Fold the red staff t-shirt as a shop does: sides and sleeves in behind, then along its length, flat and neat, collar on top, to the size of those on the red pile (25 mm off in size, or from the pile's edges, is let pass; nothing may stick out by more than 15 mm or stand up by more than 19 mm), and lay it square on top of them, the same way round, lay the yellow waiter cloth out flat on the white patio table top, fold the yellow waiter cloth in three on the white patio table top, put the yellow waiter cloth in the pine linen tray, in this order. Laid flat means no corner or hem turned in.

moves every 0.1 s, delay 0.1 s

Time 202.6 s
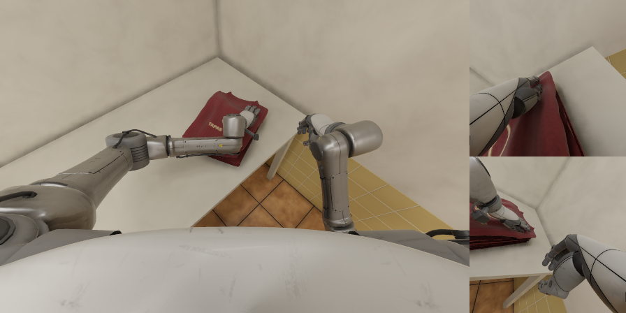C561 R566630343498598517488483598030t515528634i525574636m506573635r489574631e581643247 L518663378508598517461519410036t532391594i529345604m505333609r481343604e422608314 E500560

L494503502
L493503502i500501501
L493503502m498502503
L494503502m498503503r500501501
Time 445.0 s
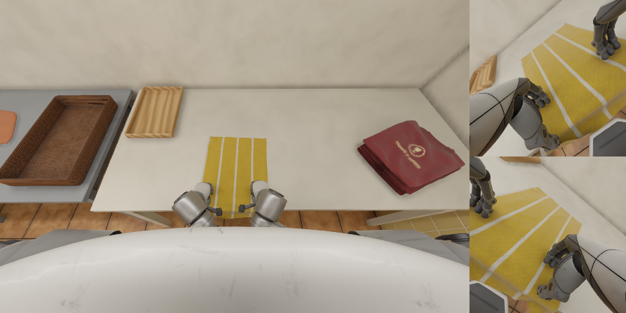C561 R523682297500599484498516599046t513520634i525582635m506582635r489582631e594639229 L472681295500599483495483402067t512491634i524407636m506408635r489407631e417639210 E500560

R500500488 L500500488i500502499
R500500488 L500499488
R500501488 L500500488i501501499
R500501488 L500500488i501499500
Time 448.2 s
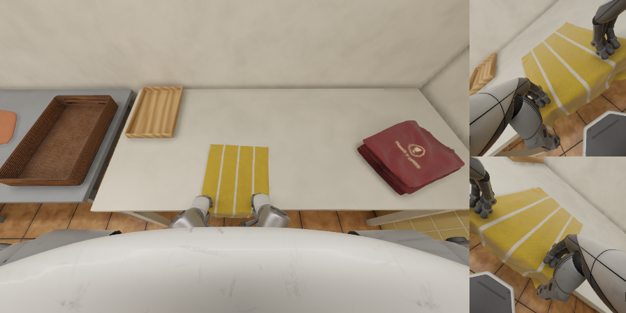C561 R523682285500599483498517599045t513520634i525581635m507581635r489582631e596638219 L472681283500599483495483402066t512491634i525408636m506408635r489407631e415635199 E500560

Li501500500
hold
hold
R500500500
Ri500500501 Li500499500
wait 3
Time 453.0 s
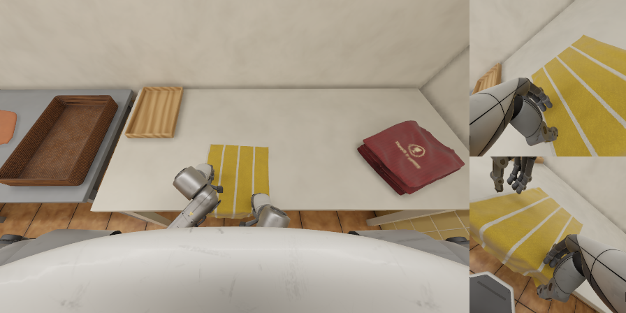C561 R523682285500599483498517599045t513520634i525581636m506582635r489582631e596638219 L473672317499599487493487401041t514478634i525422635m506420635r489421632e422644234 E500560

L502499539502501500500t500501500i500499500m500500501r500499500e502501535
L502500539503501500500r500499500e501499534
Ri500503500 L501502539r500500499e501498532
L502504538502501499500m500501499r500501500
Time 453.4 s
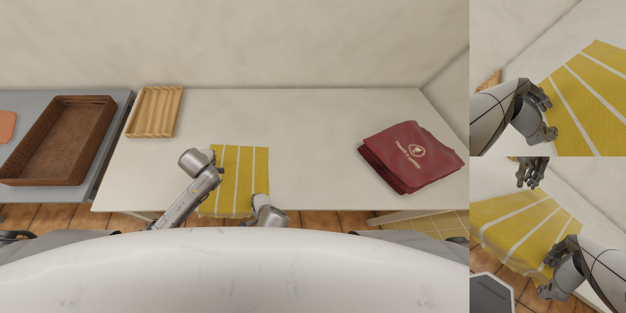C561 R523682285500599483498517599045t513520634i525580636m506582635r489582631e596638219 L474672335499599489491489401040t514477634i525421635m506420636r489420632e424644249 E500560

L502505538502501499500
L503507538502501500500
Ri501502500 L502509538502501500500
L501513532502501500500
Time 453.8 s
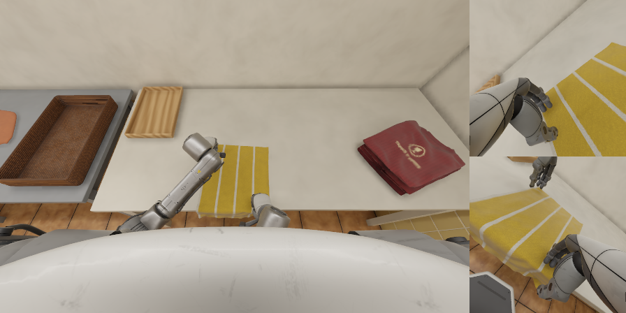C561 R523682285500599483498517599045t513520634i525581635m506582635r489582631e596638219 L475675352499600490490490401040t514477634i525421635m506421635r489421631e426642263 E500560

L500517525
L500515516
L500511507
L500506502
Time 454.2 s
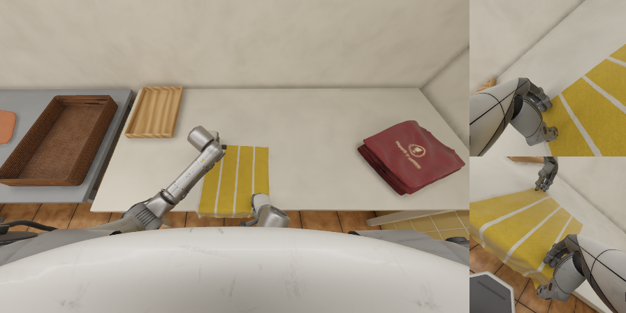C561 R523682285500599483498517599045t513520634i525581635m506582635r489582631e596638219 L476682362499600491489491401040t514477634i525421635m506421635r489421631e428640267 E500560

Ri500502501
L499502498
hold
Li500498501
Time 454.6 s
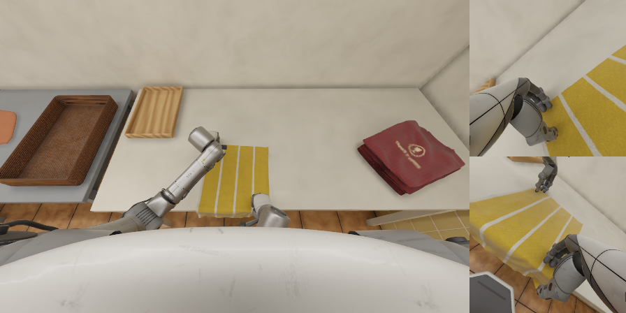C561 R523681285500599483498517599046t513520634i525582636m506582635r489582631e596638219 L476682363499600492489492401039t514477634i525423635m506422635r489421631e428641268 E500560

hold
hold
Ri500501500 Li500497501
R500498500
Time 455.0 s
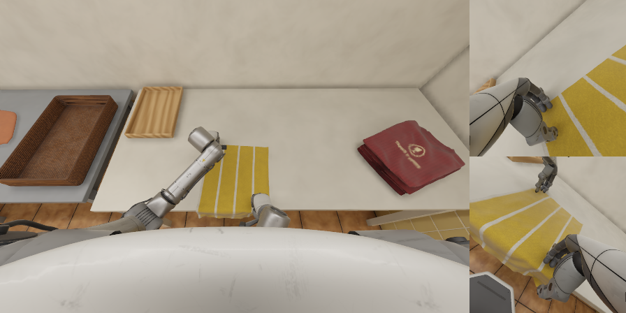C561 R523681285500599483498517599046t513520634i525581636m506582635r489582631e596638219 L476682363499600493489493401039t514477634i525423635m506422635r489421631e427641268 E500560

R500495501
R499490504 Li501496500
R499484510i500499500
R500482518
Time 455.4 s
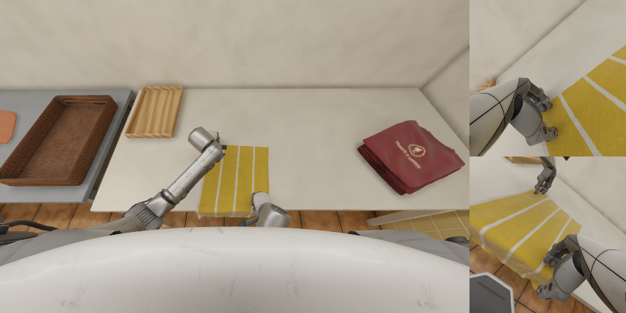C561 R523677287500599483498517599046t513520634i525582636m506582635r489582631e594638221 L476682363499600493489493401039t514477634i525422635m506422635r489421631e427641268 E500560

R501485527501500499500 Li500496501
R502488534502500499500e496504530
R503492536502501500500e499503531
R504494536502501500500 Li500496501
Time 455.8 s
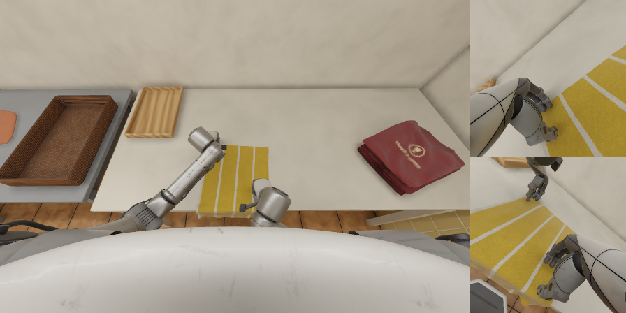C561 R524673301500599485498515599045t513520634i525581636m506582635r489582631e593640233 L476682363499600493489493401039t514477634i525422635m506422635r489421631e427641267 E500560

R504495536503501500500 Li500495501
R504496536503501500500
R503497536502501500500
R504498536502501499500e499498528
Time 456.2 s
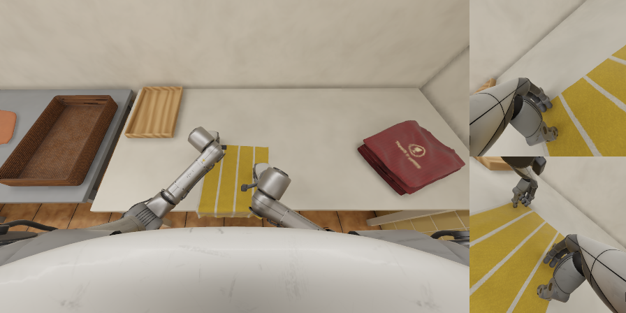C561 R525671317500599487500513599045t513520634i525581636m506582635r489582631e591641244 L476682363499600493489493401039t514477634i525422635m506422635r489421631e427641267 E500560

R504499536503501500500e501496527 Li501495501
R505500536503501500500
R506501536502501500500
R505503536502502500500
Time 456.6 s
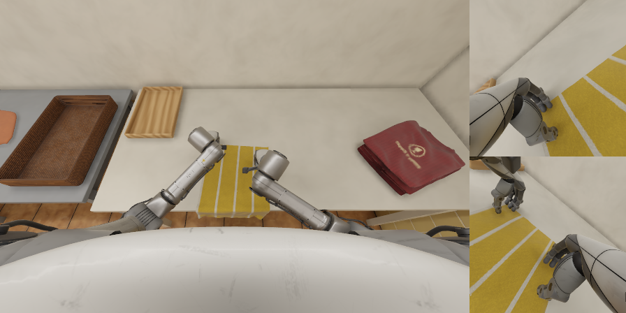C561 R528672333500599490501510599045t514520634i525581636m506582635r489582631e591639255 L476682363499600493489493401040t514477634i525422636m506422635r489421631e427641267 E500560

R505504536
R505506535502501500500
R505508535502501500500e498494523 Li500495500
R504511532502501500500e498494521
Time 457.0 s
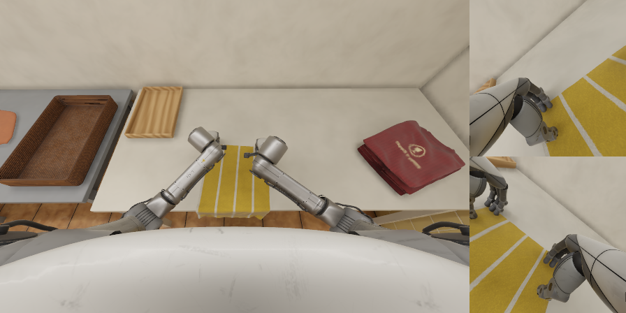C561 R530675350500600492503508600045t514520634i525581636m506582635r489582631e589637265 L476682363499600493489493401040t514477634i525422636m506422635r489421631e427641267 E500560

R501515524
R500515516
R500511509 L499502498i501495501
R500507503
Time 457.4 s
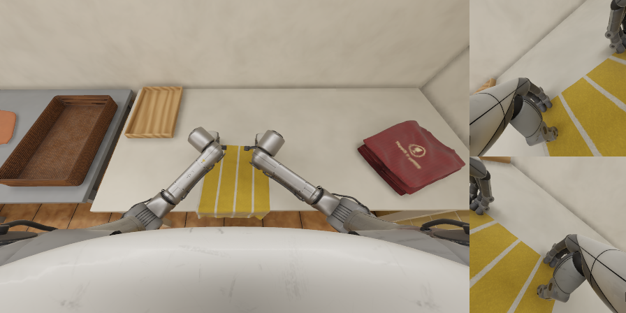C561 R531681358500600492504508600045t514520634i525581636m506582635r489582631e588636270 L476682362499600493489493401040t514477634i525421635m506422635r489421631e427641267 E500560

hold
R500501499
hold
Li500496501
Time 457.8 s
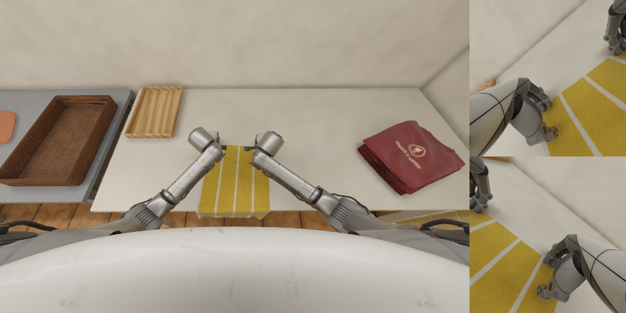C561 R531682358500600493504507600045t514520634i525581636m506582635r489582631e587636270 L476682363499600493489493401040t514477634i525421635m506422635r489421631e427641267 E500560

hold
Li500496501
R499500499
R499501499
R500502499 Li500497501
R500503500
R500503499 L499502498
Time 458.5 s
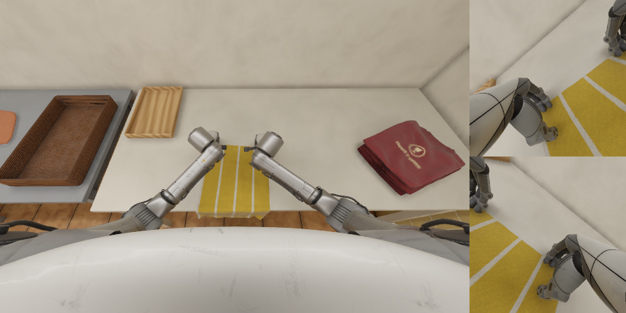C561 R530682358500600493503507600045t514520634i525581636m506582635r489582631e587636269 L476682363499600493489493401040t514477634i525421636m506422635r489421631e427641267 E500560

R500503499
Ri500501500 Li501497500
hold
R500503498
hold
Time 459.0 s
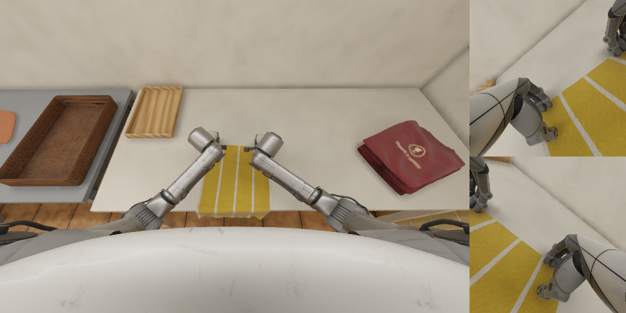C561 R530682358500600494503506600045t514520634i525580635m506582635r489582631e587636269 L476682363499600493489493401040t514477634i525421636m506422635r489421631e427641267 E500560

L500502499
R500503502 L500502502
R500502506i500502501 L500502505
R501502508m500500501 L500502507i500497500
R501502509 L500502508
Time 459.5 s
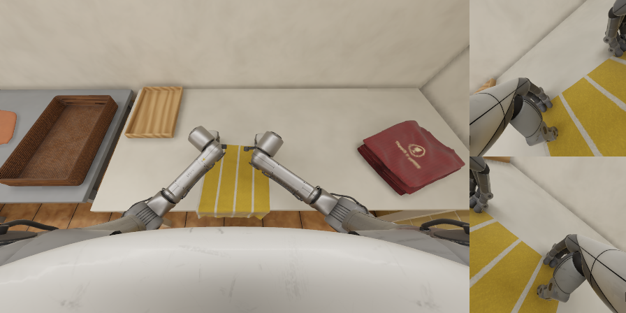C561 R530682360500600494503506600044t514520634i524578635m506581635r489582631e587636271 L476682365499600493489492401040t514477634i525421635m506422635r489421631e428640269 E500560

R500503511i501505501 L499502509
R500503512i501506501 L500502510i500496501
R500503512i501507501 L500502511
R501502513i501508501 L500503511
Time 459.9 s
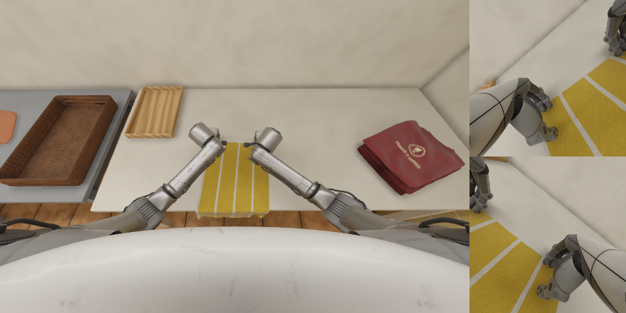C561 R530682365500600494503506600043t513520634i525578635m506580635r489582631e585635275 L476682369499600492489492401039t514477634i525422635m506422635r489421631e429639273 E500560

R501503514m500502501 L500503512i500496501
R500503515i501507501 L500503513500499500500
R500503515499499500500i501507500 L499503514i500495501
R500503516i501507500m500502500 L499503514i500494501
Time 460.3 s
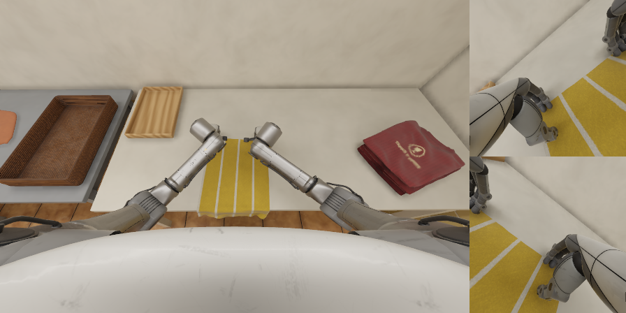C561 R530682372500600494503506600044t513520634i525580636m506581635r489582631e583633280 L476682375500600493490493401039t514477634i525423635m506422635r489421631e431637278 E500560

R501503516 L499503514i500493501
R501503517 L499503515
R500503517m500502501 L500503515
R500503517 L500503515499499500500i501493501
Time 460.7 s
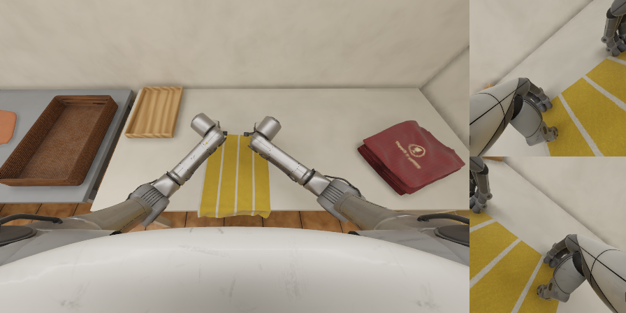C561 R531682379500600493502507600045t513520634i525582635m506581635r489582631e581631286 L476682382500600493490493401039t514477634i524422635m506422635r489421631e432634284 E500560

R500503517 L499503515
R500503518i501505501 L499503516
R501503517499499500500 L500503516
R501503517i501504501m500503501 L500503516
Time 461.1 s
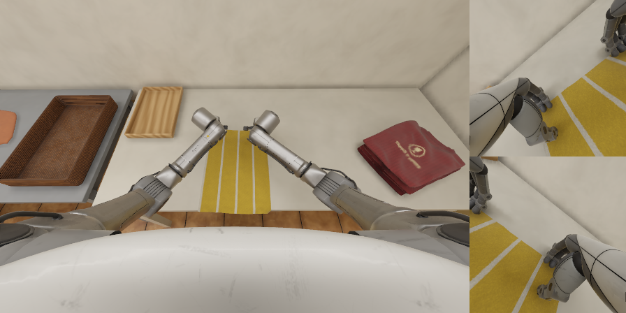C561 R530682387500600493502507600046t514520634i525582635m507581635r489582631e578628291 L476682389500600492491493401040t514477634i525421635m506422635r489421631e435631290 E500560

R501503517 L499503515
R500503517i500504501 L499503515500499501500i501494501
R500503517 L499504515
R500503517 L500504515
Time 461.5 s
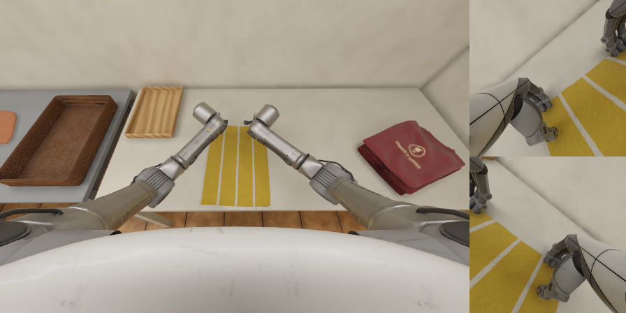C561 R531682394500600493501507600046t514520634i525582635m507582635r489582631e575625297 L476682396500600493491493401040t514477634i525421635m506422635r489421631e437627296 E500560

R501503516 L500503515
R501503516 L499503514
R500503516 L499504513i500495501
R500503514 L500504513
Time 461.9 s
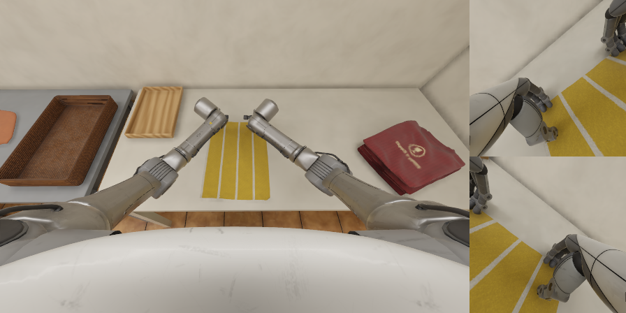C561 R531682402500600493501507600045t514520634i525581636m507582635r489582631e571621302 L476682403499600493491493401040t514477634i525421635m506422635r489421631e440623302 E500560

R500503514500499500500i501504501 L500503512499499500500
R501503514 L499503512
R501503513m500501501 L499504511
R501503511m500501500 L499504510
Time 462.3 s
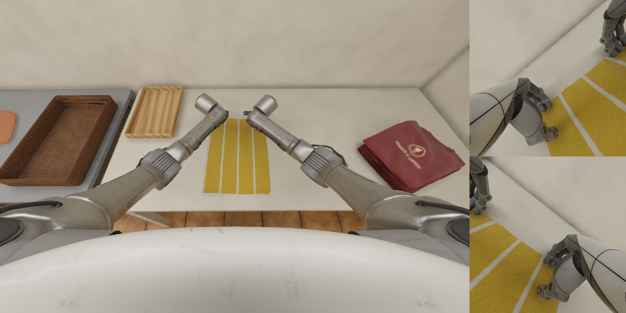C561 R531682408500600494500506600045t514520634i525580636m507582636r489582631e568617307 L477682409500600493492493401040t514477634i525421636m506422635r489421631e443618307 E500560

R500503510 L499503509
R500503510i500505500m500501500 L499503509
R500503509 L500503508
R501503507 L499503506
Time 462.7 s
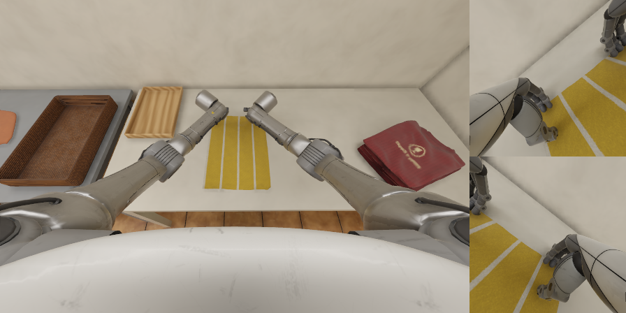C561 R531682413500600494500506600045t514520634i525581636m507582635r489582631e564614311 L477682414500600493492493401040t514477634i525421636m506422635r489421631e447614311 E500560

R500502504 L499503503
hold
Rm500500501
hold
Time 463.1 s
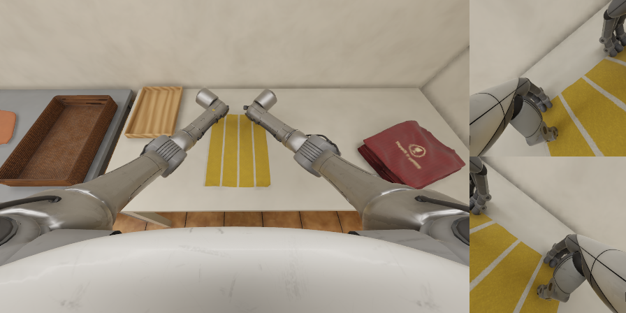C561 R531682415500600494500506600046t514520634i525582635m507582635r489582631e563612311 L477682415500600493492493401040t514477634i525421636m506422635r489421631e447613312 E500560

hold
R500499498i501502500 L499500497
R500494497m500500499 L499495497
R500485494i500499500m500500499 L499486494i501498500
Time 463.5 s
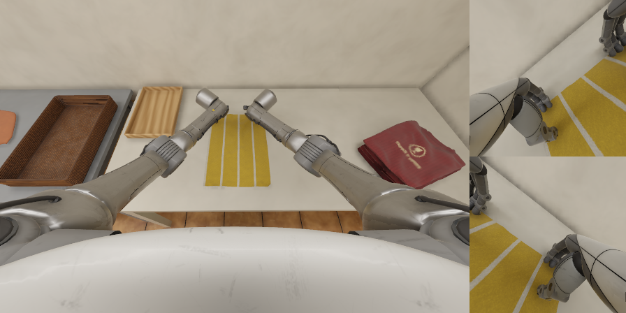C561 R531682414500600493500507600047t514520634i525585636m507582636r489582631e563613311 L477682415500600492492492401042t514477634i525418636m506422635r489421631e447613311 E500560

R501477489i499497500 L499477489i500503499
R503476478 L498476480500499501500i500505499
R504480468i500498500 L497481472501499501500e480516484
R505485464 L495486469e470514484
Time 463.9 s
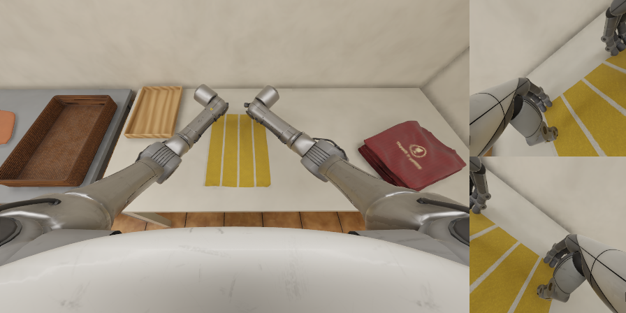C561 R532673407500600494501506600046t514520634i525582636m507582635r489582631e573618304 L476673409499600493493493400040t514477634i525420635m506421635r489421631e439620304 E500560

R505489463 L495490468500499500500e471511484
R505492462 L495494467e479512482
R506494462500500500500 L496496467
R506497461 L497497467499500500500
